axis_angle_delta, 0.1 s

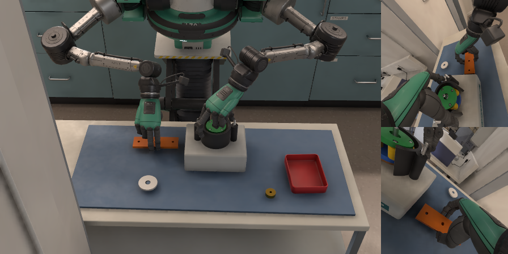R 476 -101 855, 2 0 -100, 100 0 2, 39, tips 14 19 124, 24 73 125, 6 74 125, -10 43 56, -22 42 51. L 506 83 954, -1 0 -100, -58 82 0, 96, tips 15 10 124, 24 -104 125, 6 -103 125, -10 -40 66, -21 -39 59. Base. Camera 1473 50 1808, -75 -3 -67, -4 100 -1

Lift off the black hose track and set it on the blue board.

right position: 0.0 0.0 -0.1; rotation: 0.42 0.90 -0.12 0.3; gripper: 2.5; thumb: 0.2 1.5 -0.3; index: -0.1 -0.7 -0.1; middle: 0.0 -0.7 -0.2; ring: 0.0 0.0 0.0; little: 0.0 0.0 0.0
left position: 0.0 0.0 -0.2; rotation: 0.36 -0.93 -0.09 0.1; thumb: 0.0 0.0 0.0; index: 0.0 0.0 0.0; middle: 0.0 0.0 0.0; ring: 0.0 0.0 0.0; little: 0.0 0.0 -0.1
base: 0.0 0.0 0.0
